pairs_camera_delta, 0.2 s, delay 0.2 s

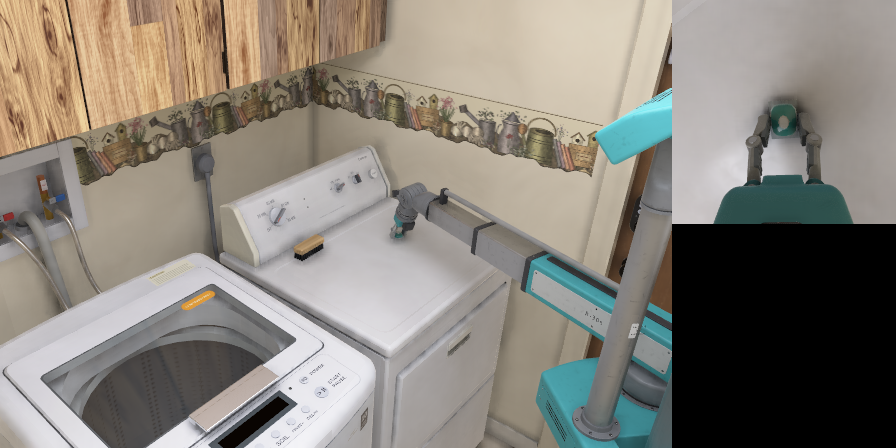R 204 32 2033, -16 60 78, 94 -16 32, 29. Camera 1935, 1 -88 -48

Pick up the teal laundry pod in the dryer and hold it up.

position x=+0 y=-20 z=-10 rotation rx=-0.5 ry=+0.0 rz=+0.0 grip=-6
